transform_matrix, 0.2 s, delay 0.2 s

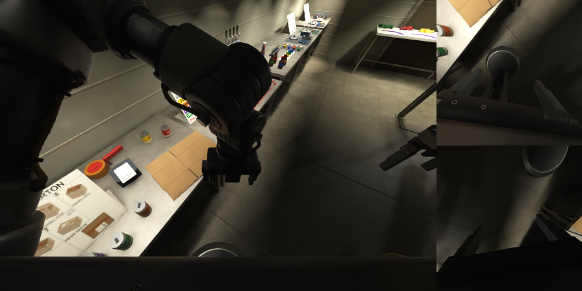R 344 -529 438, 0 0 -100, 0 100 0, 110. L 314 -33 409, 0 0 -100, 0 -100 0, 110. Base. Head 0 50. Camera 125 -3 785, 64 0 -77, 0 -100 0
right matrix: -1.000 0.000 0.002 0.344 0.000 1.000 0.003 -0.529 -0.002 0.003 -1.000 0.438; gripper: 0.110
left matrix: 1.000 0.001 0.002 0.314 0.001 -1.000 0.003 -0.033 0.002 -0.003 -1.000 0.409; gripper: 0.110
base: 0.000 0.000 0.000
head: 0.001 0.873

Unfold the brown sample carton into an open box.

right matrix: -1.000 0.000 0.000 0.346 0.000 1.000 0.000 -0.527 0.000 0.000 -1.000 0.439
left matrix: 1.000 0.000 0.000 0.315 0.000 -1.000 0.000 -0.031 0.000 0.000 -1.000 0.408
base: 0.114 0.009 0.170
head: -0.001 0.873
